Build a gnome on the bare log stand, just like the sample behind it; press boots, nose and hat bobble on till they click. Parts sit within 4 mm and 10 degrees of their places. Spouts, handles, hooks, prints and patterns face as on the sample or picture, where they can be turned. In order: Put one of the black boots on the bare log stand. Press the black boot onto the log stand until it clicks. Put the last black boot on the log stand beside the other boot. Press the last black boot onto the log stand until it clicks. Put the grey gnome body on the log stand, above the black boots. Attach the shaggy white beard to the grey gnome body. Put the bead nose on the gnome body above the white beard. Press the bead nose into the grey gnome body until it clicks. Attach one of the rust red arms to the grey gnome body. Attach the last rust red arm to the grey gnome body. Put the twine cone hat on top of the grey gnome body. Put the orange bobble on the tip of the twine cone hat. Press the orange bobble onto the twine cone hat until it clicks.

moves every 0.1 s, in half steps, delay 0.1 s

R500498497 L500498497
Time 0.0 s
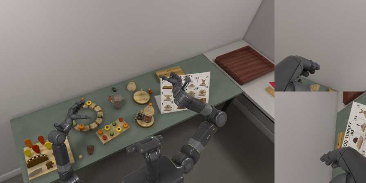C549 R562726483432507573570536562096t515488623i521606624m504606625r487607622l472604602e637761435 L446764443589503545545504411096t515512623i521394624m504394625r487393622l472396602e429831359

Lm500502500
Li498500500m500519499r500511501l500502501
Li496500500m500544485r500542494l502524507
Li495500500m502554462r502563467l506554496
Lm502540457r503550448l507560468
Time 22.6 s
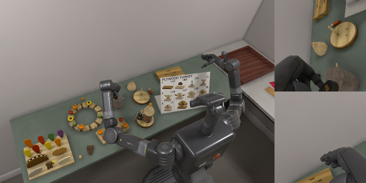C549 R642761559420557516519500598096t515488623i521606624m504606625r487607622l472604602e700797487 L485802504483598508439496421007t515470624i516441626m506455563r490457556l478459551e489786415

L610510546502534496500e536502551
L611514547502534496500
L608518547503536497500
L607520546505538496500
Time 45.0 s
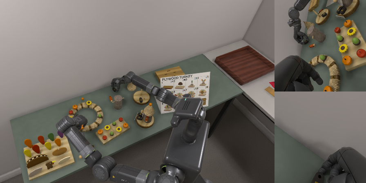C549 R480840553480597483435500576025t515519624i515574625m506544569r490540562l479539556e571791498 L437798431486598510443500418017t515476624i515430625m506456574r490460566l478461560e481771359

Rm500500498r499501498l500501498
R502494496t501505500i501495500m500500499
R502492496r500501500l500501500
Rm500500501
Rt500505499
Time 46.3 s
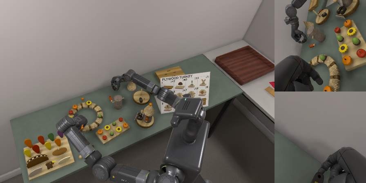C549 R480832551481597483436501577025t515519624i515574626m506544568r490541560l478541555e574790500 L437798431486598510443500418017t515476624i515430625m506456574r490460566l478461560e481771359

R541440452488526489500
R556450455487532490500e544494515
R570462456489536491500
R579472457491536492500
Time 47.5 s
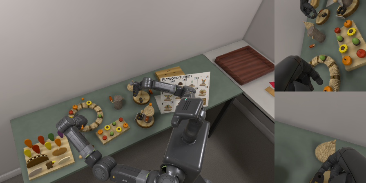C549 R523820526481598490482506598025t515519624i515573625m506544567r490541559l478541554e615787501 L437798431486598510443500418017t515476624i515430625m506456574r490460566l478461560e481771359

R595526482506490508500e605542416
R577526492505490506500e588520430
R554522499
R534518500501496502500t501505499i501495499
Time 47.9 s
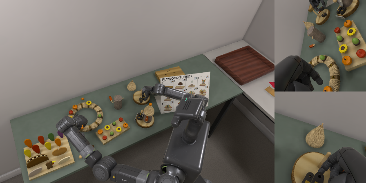C549 R540825521476597493476501597025t515519624i515573625m506544567r490541559l478541554e634794487 L437798431486598510443500418017t515476624i515430625m506456574r490460566l478461560e481771359

R517508501
Ri500496499m500500501r499500501l501500501
Rt500505500
Rr500500501
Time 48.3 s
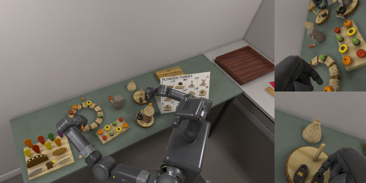C549 R544827522476597494474500597025t516519624i515574625m506544567r490541560l479541554e639794483 L437798431486598510443500418017t515476624i515430625m506456574r490460566l478461560e481771359

hold
R500498497 L500498497
hold
R499500498
hold
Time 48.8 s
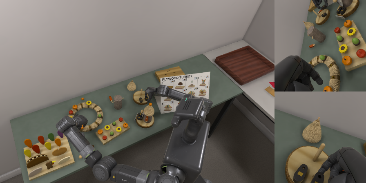C549 R544827522476597494474500597025t515519625i515574625m506544568r490541560l479541555e639794483 L437798431486598510443500418017t515476624i515430625m506456574r490460566l478461560e481771359

hold
hold
R497500500
R494502505501498502500
R492506509
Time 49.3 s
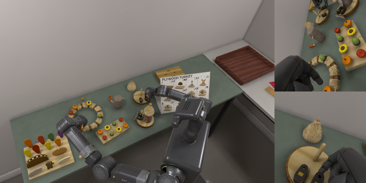C549 R544828522476597493474500597025t515519625i515574625m506544568r490541560l479541555e639794483 L437798431486598510443500418017t515476624i515430625m506456574r490460566l478461560e481771359

R490510513
R492514512501500502500
R492516509
R498514504
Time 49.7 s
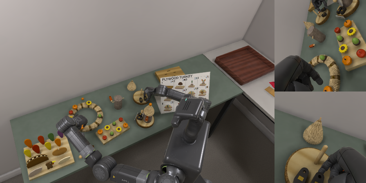C549 R542831525475597494473499596025t515519625i515574625m506544568r490541560l479541555e637795483 L437798431486598510443500418017t515476624i515430625m506456574r490460566l478461560e481771359

R500510500
R500506497
R500504497
hold
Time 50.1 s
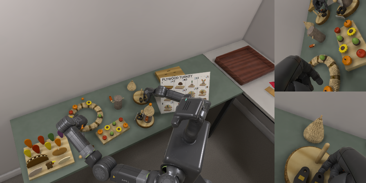C549 R542833525475597494473499596025t515519625i515574625m506544568r490541560l479541555e637796483 L437798431486598510443500418017t515476624i515430625m506456574r490460566l478461560e481771359

hold
hold
R500500497
R500504497
R502506499
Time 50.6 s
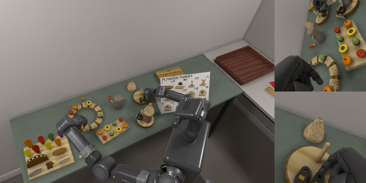C549 R542833525475597494473499596025t515519625i515574625m506544568r490541560l479541555e637796483 L437798431486598510443500418017t515476624i515430625m506456574r490460566l478461560e481771359

R502506499500502500500t499503500i501496500
Rt500501500i501499500
Rt500499500i500501500
hold
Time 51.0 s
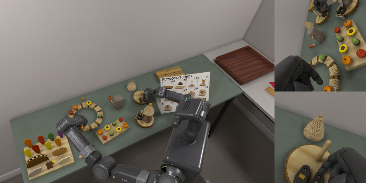C549 R542835525475597494474499597026t515518625i515575625m506544568r490541560l479541555e637797482 L437798431486598510443500418017t515476624i515430625m506456574r490460566l478461560e481771359

Rt500498500i499502500
Rt501497500i500503500
Rt500495500i500504500m500500501r500500501l500500501
Rt500497500m500500504r500500502l500500502
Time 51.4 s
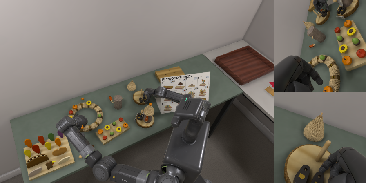C549 R542835525475597494474499597030t515516625i515577625m506544568r490541560l479541555e637797482 L437798431486598510443500418017t515476624i515430625m506456574r490460566l478461560e481771359

Rm500500505r500499504
Rm500500504l500500502
Rm500500503r500499503
Rl500500501
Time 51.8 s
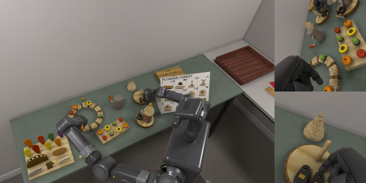C549 R542835525475597494474499597033t515513625i515579625m506544574r490540565l478540558e637797482 L437798431486598510443500418017t515476624i515430625m506456574r490460566l478461560e481771359

Rl500499501
Rr500500501
hold
Rl500500501
R499496498
R500490500l501500501
R500484500l501499501
R502478499
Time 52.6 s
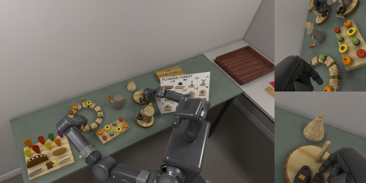C549 R542833525475597494474499597033t515513625i515579625m506544574r490540566l479539560e637796482 L437798431486598510443500418017t515476624i515430625m506456574r490460566l478461560e481771359

R502474499500502497500t500505500i501495500
R502474499502506496500e493486516
R500480500502508493500t500505500i500495500e488488520
R497488500501508492500t500505500i500496500
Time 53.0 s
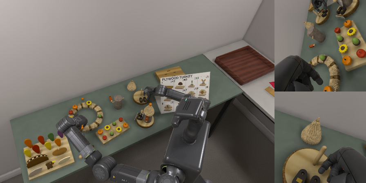C549 R542830526476597495476499597027t515517625i515575625m506544574r490540566l479539560e636795484 L437797431486598510443500418017t515476624i515430625m506456574r490460566l478461560e481771359

R497494500499508490500t500505500i500496500
R496496501502508490500t500505500i500495500
R497498500502510490500t500505499i500496500
R497496500502510490500t500505500i500496500
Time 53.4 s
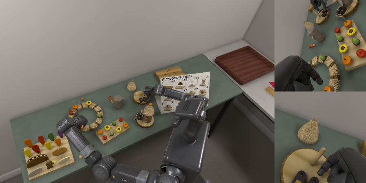C549 R542829526482598497482500598019t515523625i515570625m506544574r490540566l479539560e633794488 L437798431486598510443500418017t515476624i515430625m506456574r490460566l478461560e481771359

R497496500499510490500t500505500i500495500
R497496500501508489500
R497496500502510490500t500505500i500495500
R497496500502510490500t499505500i500495500
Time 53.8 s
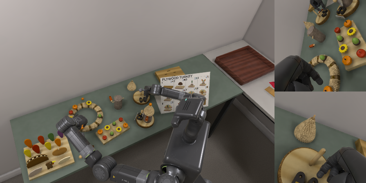C549 R541829527489599498488500599011t516528625i515565625m506544574r490540566l479539560e628793491 L437798431486598510443500418017t515476624i515430625m506456574r490460566l478461560e481771359

R497496500501510492500t499505500i500495500
R497496500501508492500t500505500i501495500
R497498500501508492500t500505500i500495500
R497500500501508492500t500505500i500495500
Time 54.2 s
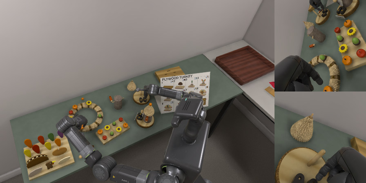C549 R541829527495600499494500600002t515535625i516559626m506544574r490540566l479539560e624793494 L437798431486598510443500418017t515476624i515430625m506456574r490460566l478461560e481771359

R497502500502508493500t500505500i501495500
R499504498500506494500t500506500i501494500
R500508497t500504499i500495499
R502512499t502517493i503483493m500500498r500501498l500501498
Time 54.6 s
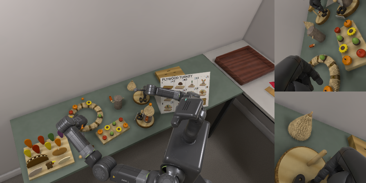C549 R541830527499600500499500600000t515540625i517553626m506544574r490540566l479539560e620794495 L437798431486598510443500418017t515476624i515430625m506456574r490460566l478461560e481771359

R500512497502500499500t502522491i504479491m500500497r500500497l501500497
R500512497i503479490m500500497l501500497
R500516497t505533482i505467480m500500497r500500497l500500497
R503520497t507538478i508463476m500500497r500500497
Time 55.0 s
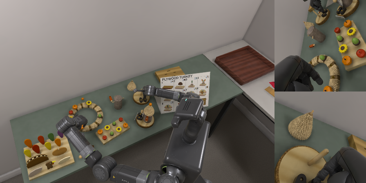C549 R541831527500600501499499600000t514543624i517551625m506544571r491540563l479539557e619795495 L437797431486598510443500418017t515476624i515430625m506456574r490460566l478461560e481771359

R503524497m500500497r500500497l500500498
R503528497i508464476m500500497r500500497l501501498
R503532497m500500497l501501498
R504536499m500500497r499501497l500501498
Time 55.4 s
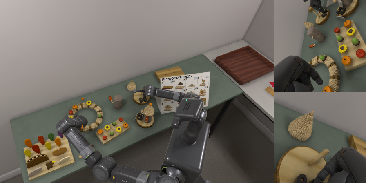C549 R540831527499600502499498600000t512543624i517550625m507544567r491540559l479540554e619795494 L437797430486598510443500418017t515476624i515430625m506456574r490460566l478461560e481771359

R504538499m500500497l500500498
Rt508537478l500501498
R504540499m500501498r500501499l500501499
hold
Rr500502499
hold
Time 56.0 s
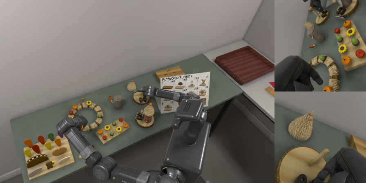C549 R540831527498600502499498600000t512543624i517550625m507545563r490542556l478542551e619795494 L437797430486598510443500418017t515476624i515430625m506456574r490460566l478461560e481771359

hold
R504536499i508464476
R504532499
R504522499e504498499
R504510499t508536479i508464477e504494502
R505492496t507525487i505476486m500500502r500500502l500500501e502490506
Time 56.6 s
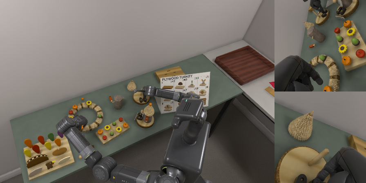C549 R540831528499600502499498600000t511544623i517549625m507545563r490542556l478542551e619795495 L437797430486598510443500418017t515476624i515430625m506456574r490460566l478461560e481771359

R503474495t507498499i500503499m500499504r500499504l501498503
R502452496t504473506i495532507m500498510r500499506l501498507
R500452494t504472506i496529507m500499506r500499504
R499464496i496528506m500500506
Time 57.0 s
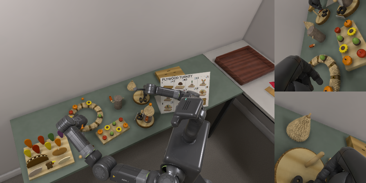C549 R541825527500600500499500600000t510536623i516557624m507543571r490541562l479539557e619792497 L437797431486598510443500418017t515476624i515430625m506456574r490460566l478461560e481771359

R500476497t505488502m500500502r500500502l500500502
Rm500500502
R502494499m500500502r500500502
Rr500500502
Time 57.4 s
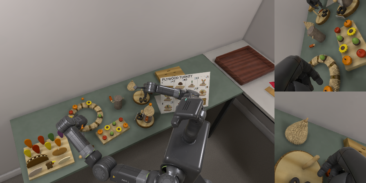C549 R541823527500600500499500600017t515524625i515569625m507544573r490541564l479539559e618792497 L437798431486598510443500418017t515476624i515430625m506456574r490460566l478461560e481771359

hold
Rr500499501
Rt500499500i500502501
Rt500492501i500511502m499501511
Rt500479501i503522502m498513533
Rt500470499i507529499m498538546
Rt500473497i506521498m498557537
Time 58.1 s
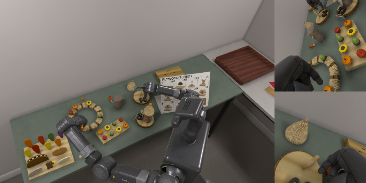C549 R541823527500600500499500600033t515515626i516582627m506545589r490540566l479539559e618792497 L437798431486598510443500418017t515476624i515430625m506456574r490460566l478461560e481771359

Rt500483497i506514497m502542517
Rm502526501
Rm502511499
hold
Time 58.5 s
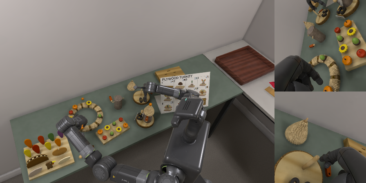C549 R541823527500600500499500600096t515488623i524605624m506602625r490540566l479539559e618792497 L437798431486598510443500418017t515476624i515430625m506456574r490460566l478461560e481771359

Rm500503500
R499494498501500502500t500505501i500494501m500492500
R493486501501500504500t500511501i500489501m500488500
R483472504502500509500t500508501i500494500
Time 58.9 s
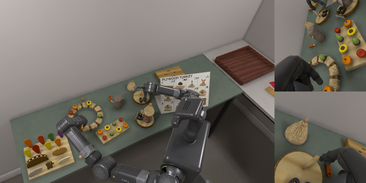C549 R540822528499600501499499600090t515493624i524599626m506598625r490540566l479539559e618792497 L437798431486598510443500418017t515476624i515430625m506456574r490460566l478461560e481771359

R472456508505500512500t500506500i500496500m500495500
R464440513507500518500t500505501i500498500
R455422515508500522500t500513501i499493501m500495500r500500498l500500498
R450412516509500526500t500503500i500499500m500499500r500500501l500499500e469486519
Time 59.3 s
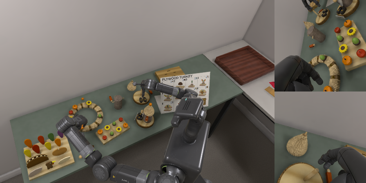C549 R534814530491599504499496600079t515500625i524595625m506593625r490540566l479539559e615791499 L437798431486598510443500418017t515476624i515430625m506456574r490460566l478461560e481771359

R452408515511500525500t500498499i500500499m500501500r500500501l500500501
R459410514509500523500i500501499
R465420511508500522500t500497500
R475438508507500518500
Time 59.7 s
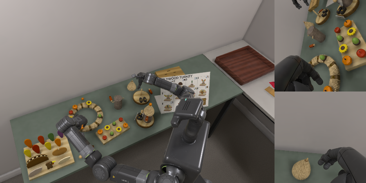C549 R524795534474596511501489599077t515501624i523593625m506593625r490540566l479539560e607788503 L437798431486598510443500418017t515476624i515430625m506456574r490460566l478461560e481771359

R483456504505500512500
R490472501502500506500
hold
hold
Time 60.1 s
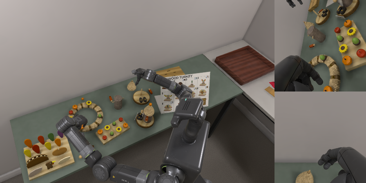C549 R521789535469594513501487599078t515500625i523593625m506593625r490540566l479539560e605787504 L437798431486598510443500418017t515476624i515430625m506456574r490460566l478461560e481771359

hold
hold
B503505496
B508514490
B514525483
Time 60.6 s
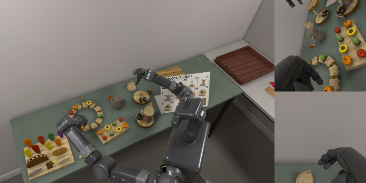C549 R522790535468594513502487599078t515500625i523593625m506593625r490540566l479539560e605787503 L437797432486598510442500418017t515476624i515430625m506456574r490460566l478461560e480771359

B520534476
B526542470
B530549465
B533554462
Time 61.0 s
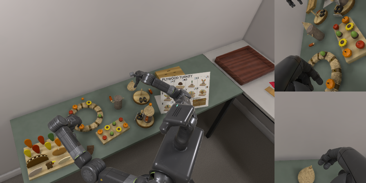C549 R519789527469594515509487599078t515500625i523593625m506593625r490540566l479539560e600787492 L427797430487598511437500423017t515476624i515430625m506456574r490460566l478461560e467771355

B535557459
B536558458
B536557458
B535556460
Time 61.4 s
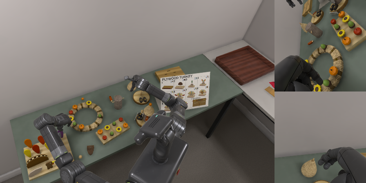C549 R514789517472594519521487597078t515500625i523593625m506593625r490540566l479539560e591787473 L411798432488598513428500431017t515476624i515430625m506456574r490460566l478461560e443771353

B532552463
B527545468
R506498498501500502500 B522538472
R507498499 B517529478
